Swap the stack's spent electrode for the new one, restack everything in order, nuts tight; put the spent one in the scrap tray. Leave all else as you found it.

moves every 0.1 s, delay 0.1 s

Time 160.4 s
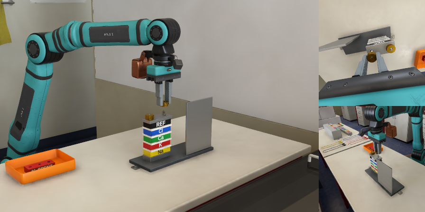C517 R504598571500600500428501431026

R499500501500500500500
hold
hold
hold
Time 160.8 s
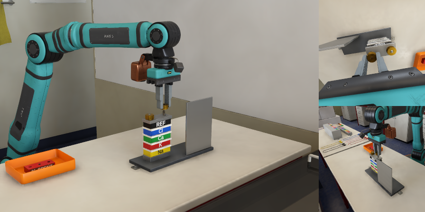C517 R504600571500600500429500430026

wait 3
R499500502
R499502502
R499503502
R499504501
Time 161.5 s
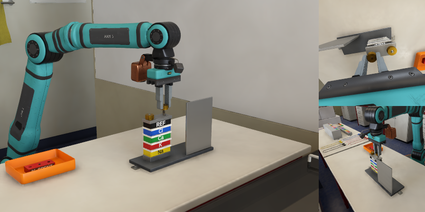C517 R504600571500600500429500430026

R499504501
R499505501
hold
hold
